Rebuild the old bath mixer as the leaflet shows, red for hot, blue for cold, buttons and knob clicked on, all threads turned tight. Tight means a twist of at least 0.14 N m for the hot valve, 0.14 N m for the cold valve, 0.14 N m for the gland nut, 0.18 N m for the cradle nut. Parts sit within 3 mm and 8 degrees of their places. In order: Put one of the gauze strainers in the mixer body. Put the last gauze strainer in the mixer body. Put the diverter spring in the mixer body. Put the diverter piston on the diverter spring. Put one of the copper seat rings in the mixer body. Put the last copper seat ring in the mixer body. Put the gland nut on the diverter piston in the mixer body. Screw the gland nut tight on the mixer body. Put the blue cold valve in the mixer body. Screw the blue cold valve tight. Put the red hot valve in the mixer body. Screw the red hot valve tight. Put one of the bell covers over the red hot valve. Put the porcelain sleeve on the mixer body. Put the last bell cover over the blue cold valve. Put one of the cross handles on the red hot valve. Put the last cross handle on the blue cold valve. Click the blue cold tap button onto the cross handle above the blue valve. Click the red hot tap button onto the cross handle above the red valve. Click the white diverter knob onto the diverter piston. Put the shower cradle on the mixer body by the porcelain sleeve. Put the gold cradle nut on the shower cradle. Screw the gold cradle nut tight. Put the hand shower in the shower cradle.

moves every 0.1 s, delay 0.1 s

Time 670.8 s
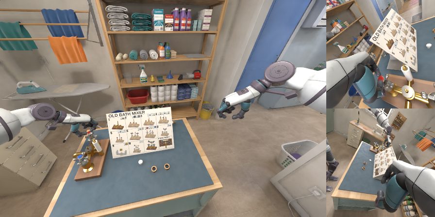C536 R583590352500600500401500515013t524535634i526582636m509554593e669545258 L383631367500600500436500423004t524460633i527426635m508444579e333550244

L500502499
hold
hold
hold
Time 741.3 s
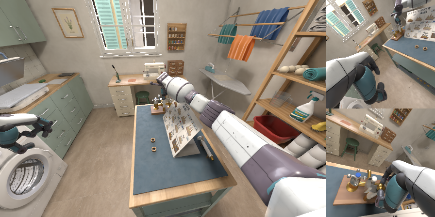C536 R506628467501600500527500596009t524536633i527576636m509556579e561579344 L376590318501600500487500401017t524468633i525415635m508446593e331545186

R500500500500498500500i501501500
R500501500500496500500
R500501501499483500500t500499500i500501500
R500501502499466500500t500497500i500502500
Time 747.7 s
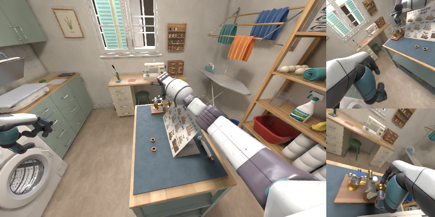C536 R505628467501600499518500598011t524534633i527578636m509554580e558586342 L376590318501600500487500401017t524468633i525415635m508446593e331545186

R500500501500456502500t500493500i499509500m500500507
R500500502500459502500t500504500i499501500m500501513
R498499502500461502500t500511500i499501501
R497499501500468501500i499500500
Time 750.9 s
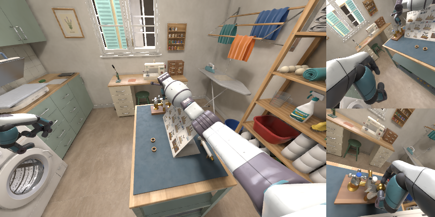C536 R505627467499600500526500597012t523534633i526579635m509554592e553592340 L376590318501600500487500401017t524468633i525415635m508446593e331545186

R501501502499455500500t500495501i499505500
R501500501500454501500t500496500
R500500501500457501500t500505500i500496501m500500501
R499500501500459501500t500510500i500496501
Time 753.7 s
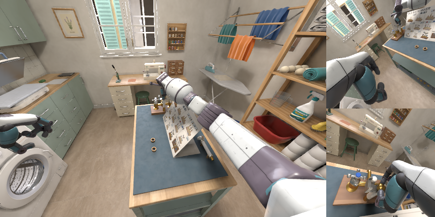C536 R505628467501600500528499596009t524536633i527576635m509556578e559582343 L376590318501600500487500401017t524468633i525415635m508446593e331545186

Re508480505
hold
Re503492502
hold
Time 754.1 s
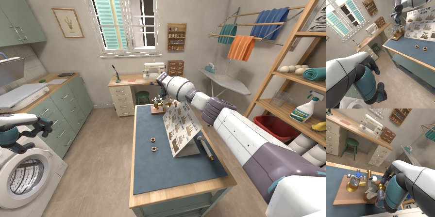C536 R505628467501600500528500596009t524536633i527576635m509556578e562576345 L376590318501600500487500401017t524468633i525415635m508446593e331545186

hold
hold
R500499500499499500500t501507498i501493497
R500500500499498500500t500501500i500499500
R500500500500497500500t500499500i500501500
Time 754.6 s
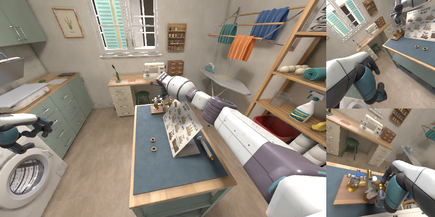C536 R505628467501600500527500596010t524536633i527576636m509556578e563575345 L376590318501600500487500401017t524468633i525415635m508446593e331545186

R500500500500495500500
R500500501500481501500t500499499i500501499
R499500502499465501500t500499499
R501500501500458501500t500494501i499504499m500500501
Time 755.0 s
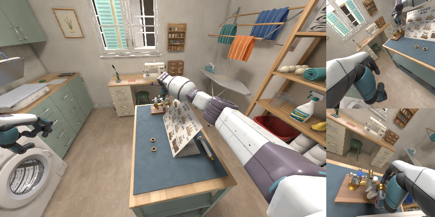C536 R505628467501600500516500599012t524535633i526578636m509556578e565575345 L376590318501600500487500401017t524468633i525415635m508446593e331545186

R500499501500459501500t500493500i499509499m500499506
R500500501500463501500i499508500m500500507
R497500501500466501500t500503499i500498500m499499513
R497501501500467501500t500508500i501492501
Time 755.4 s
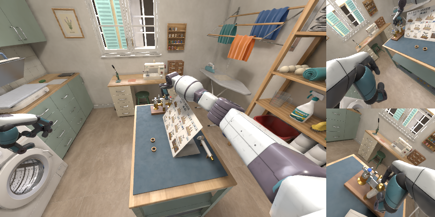C536 R505628468502600500461501592022t524528633i525586635m509555583e569576344 L376589318500600500487500401017t524468633i525415635m508446593e331545186

R498501500499469501500t500512500i501489500
R499500500499478501500t500510500i500496500m500500502
Rt500503500
R501499500500507500500t501500498i501496498m500500498
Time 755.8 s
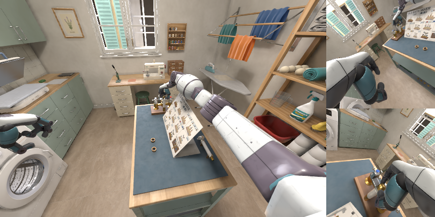C536 R504628468501600500427501569010t524536634i526578636m508554593e561573346 L376590318501600500487500401017t524468633i525415635m508446593e331545186

R501500500500522500500t501504496i502490495m500499496e526507496
R501500500500531500500t501510494i502487493
R501499499500534500500m500500496
R501499498501536500500t501513495i503486494m500500496e511511496
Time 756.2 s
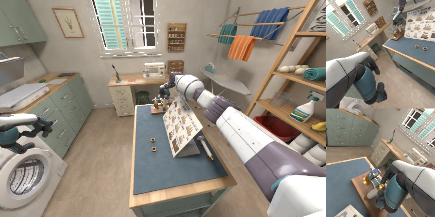C536 R505628468501600499445501583009t524536633i526576635m508554590e567574344 L376590318501600500487500401017t524468633i525415635m508446593e331545186

R501499498501538500500t501510497i502489496
R500499498500543499500t500504499i501495499m500499501e484514499
R500499498500545499500t500499500i499500500m500500503
R500500499500534499500
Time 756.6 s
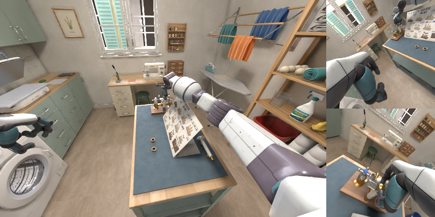C536 R505628467500600499496501600009t524536633i527576636m508554586e568578343 L376590318501600500487500401017t524468633i525415635m508446593e331545186

R500499500501516498500t501498499i500501499
R501500500500489498500t500499499i500501499
R500500501500467499500t501497499i500503499
R501500501500458500500t500495500i499507499m500500501
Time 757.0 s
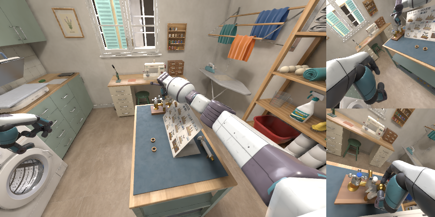C536 R505627467500600500519500598012t524534632i526578635m508554589e563579344 L376590318501600500487500401017t524468633i525415635m508446593e332545186

R500500501500458501500t500495501i499507500m500500502
R499500501500461501500t499498501m500500503
R499499502500464501500i500500501m500501503
R499499501499466501500t500505500i501495500
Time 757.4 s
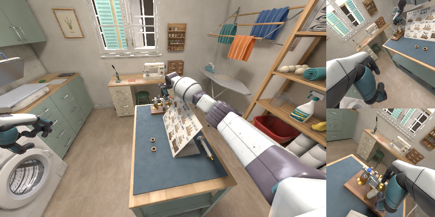C536 R505628467501600500463501593020t524529633i525585635m508554591e568580343 L376589318500600500487500401017t524468633i525415635m508446593e331545186

R499499501499467501500t500508500i501491500
R498500500500476501500t500511500i500495500
R499500500500488501500t500509500i500496500
R501500500500505500500t500497500i500499500
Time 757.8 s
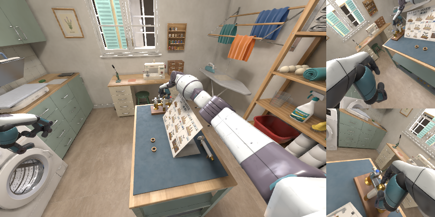C536 R505627468501600500429501571012t524535633i526579635m508555593e560575345 L376589318500600500487500401017t524468633i525415635m508446593e331545186

R500500501500521500500t501500498i501494498m500500498
R501501500500531500500t501506496i502489495m500499496e526512494
R501500499500534500500t502511495i502488494
R501499499501536500500i502490495m500500496
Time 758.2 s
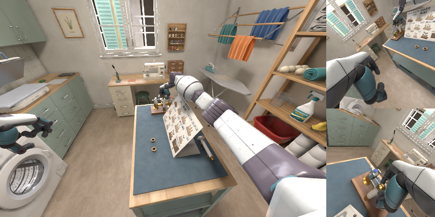C536 R505628468501600499444501583010t524535633i526577634m508555591e565578344 L376590318501600500487500401017t524468633i525415635m508446593e331545186

R501500498501538500500t501513495i502487495m500500496
R501499498500541500500m500500496
R500499498500544499500m500500496
R500500499500535499500m500500496e479495504
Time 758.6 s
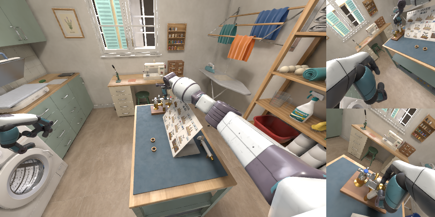C536 R505628468500600499494501600009t524536633i526576635m508554586e567580343 L376590318501600500487500401017t524468633i525415635m508446593e331545186

R500500499500520499500
R500500499500507499500m501500496
hold
hold
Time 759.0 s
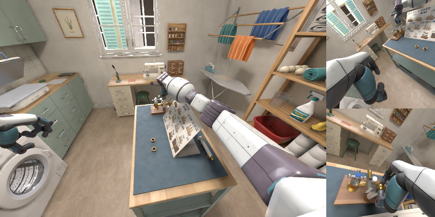C536 R505628467500600500527500596009t524536633i526576635m509554581e562579344 L376590318501600500487500401017t524468633i525415635m508446593e331545186

Rm500502498
R500500500
Rt501508497i502491496m500501500
Rt500502499i500498499m500499501
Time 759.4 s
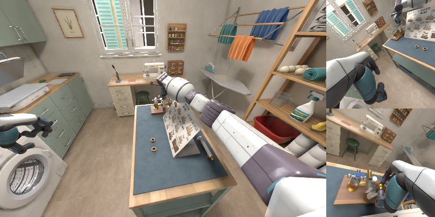C536 R505628467500600500527500596009t524536633i526576635m509556578e561579344 L376590318501600500487500401017t524468633i525415635m508446593e331545186

R501500500499498500500t500499500i500501500m500498501
hold
R501500501500492500500t500499500
R499500501500476500500t500499500i500501500
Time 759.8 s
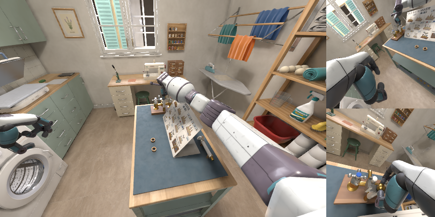C536 R505628467501600499526501597011t524535633i526578636m509554579e561578344 L376590318501600500487500401017t524468633i525415635m508446593e331545186

R500500501500462500500t500496500i500504500
R501500501500457501500t500492501i499509499m500500505
R500500501500459502500t500502500i500500499m499500514
R499500502499462502500t500506500i499500500
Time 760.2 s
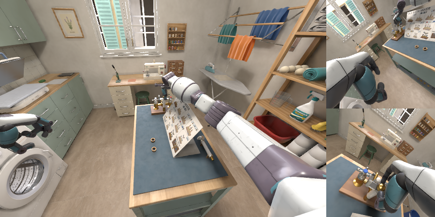C536 R505628467502600499482501598017t524531633i526582635m509554580e568580343 L376589318501600500487500401017t524468633i525415635m508446593e331545186

R498499502500466501500t500512499i499500500
R498499501500476501500t500502499i500498500m500501502
R499500500500490501500t501506497i501492497m500500497
R500500500500510501500t501510495i502487495m500499496
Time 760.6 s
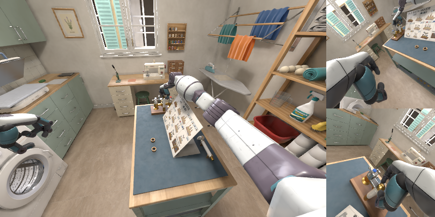C536 R505628468501600500440501580012t524536634i526583635m508554593e565578344 L376590318501600500487500401017t524468633i525415635m508446593e331545186

R501500500500527500500t501512495i502488495m500500496
R501500499500536500500t502513495i502489496m500500496e508512496
R500499499500539500500t501510496i501492497m500500497
R500499499500543500500t501504499i501497499m500499500
